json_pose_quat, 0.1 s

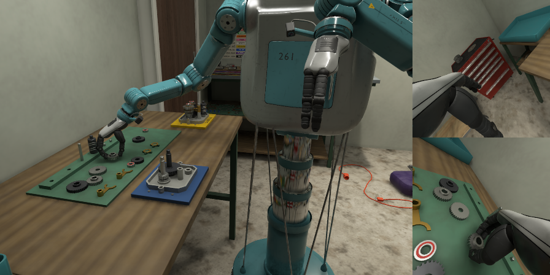R 277 -619 33, 1 -1 -100, 63 -78 1, 34, tips 15 22 124, 24 72 125, 6 71 125. L 468 66 316, 0 0 -100, -100 0 0, 96, tips 15 12 123, 21 -106 124, 4 -106 125. Base. Camera 1014 95 471, -85 -38 -37, -40 91 -2
{"right": {"position": [0.277, -0.619, 0.033], "rotation": [0.005, 0.943, 0.333, 0.003], "gripper": 0.034, "thumb": [0.015, 0.022, 0.124], "index": [0.024, 0.072, 0.125], "middle": [0.006, 0.071, 0.125]}, "left": {"position": [0.468, 0.066, 0.316], "rotation": [0.000, -0.707, 0.707, 0.000], "gripper": 0.096, "thumb": [0.015, 0.012, 0.123], "index": [0.021, -0.106, 0.124], "middle": [0.004, -0.106, 0.125]}, "base": [0.000, 0.000, 0.000]}

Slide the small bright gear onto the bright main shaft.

{"right": {"position": [0.285, -0.599, 0.059], "rotation": [0.005, 0.947, 0.321, 0.003], "gripper": 0.019, "thumb": [0.015, 0.027, 0.123], "index": [0.023, 0.069, 0.125], "middle": [0.006, 0.068, 0.125]}}
